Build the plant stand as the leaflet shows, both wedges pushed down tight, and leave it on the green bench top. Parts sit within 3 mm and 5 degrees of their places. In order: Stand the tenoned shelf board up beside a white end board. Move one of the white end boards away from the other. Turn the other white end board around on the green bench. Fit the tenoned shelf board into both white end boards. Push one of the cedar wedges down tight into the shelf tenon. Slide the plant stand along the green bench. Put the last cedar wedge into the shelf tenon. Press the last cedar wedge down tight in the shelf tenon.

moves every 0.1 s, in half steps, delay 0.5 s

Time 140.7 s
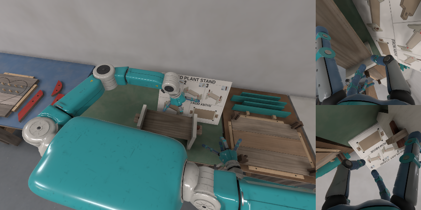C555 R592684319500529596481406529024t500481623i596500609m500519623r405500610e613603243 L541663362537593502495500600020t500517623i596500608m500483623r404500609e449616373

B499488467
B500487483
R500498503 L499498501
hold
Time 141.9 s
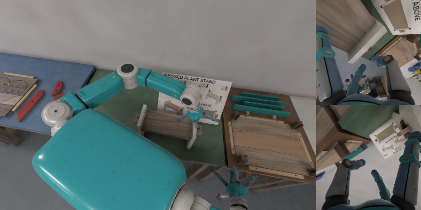C555 R595684288524529593489406533024t500481623i596500609m500519623r405500610e597603209 L557663342537593493520500598020t500517623i596500608m500483623r404500609e470616375

R485506559501486499500 L499532504
R478508578503482497500 L497536500500498500500
R478510592501478496500 L499530507
R479512602501476496500 L501524507
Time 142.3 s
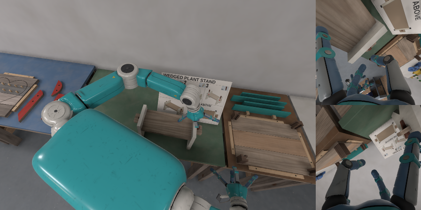C555 R595684288524529593489406532024t500481623i596500609m500519623r405500610e597603209 L557663342537593493520500598020t500517623i596500608m500483623r404500609e470616375

R476510599503476497500 L499516501
R475510595503478497500 L497512497
R479512593500480497500 L497514497
R485518588500482497500 L497516500
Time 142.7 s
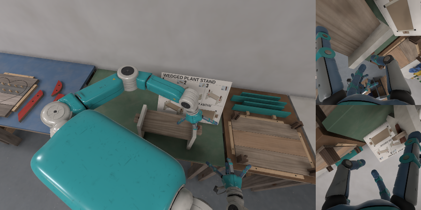C555 R591686300515527595484406530024t500481623i596500609m500519623r405500610e598613206 L556670342537593493519500598020t500517623i596500608m500483623r404500609e470620375

R494522576501486499500
R501526564501490499500
R505526557501492499500
R508524548e495542538 Lt500497499i498500502m500505498r501500501
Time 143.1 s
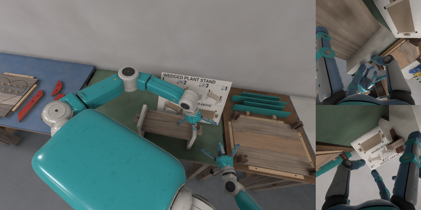C555 R587689323499526597477406525024t500481623i596500609m500519623r405500610e600634210 L557672343537592493519500598020t500517623i596500608m500483623r404500609e470622375

R510524538500498500500e502522540 Lt500493497i495500504m500510496r504500503
R508514526500498500500e503510528 Lm500511495r506500505
R504506510e501504513 L496512496i495500504
L497510491t500499500i495500504m500502499r505500504
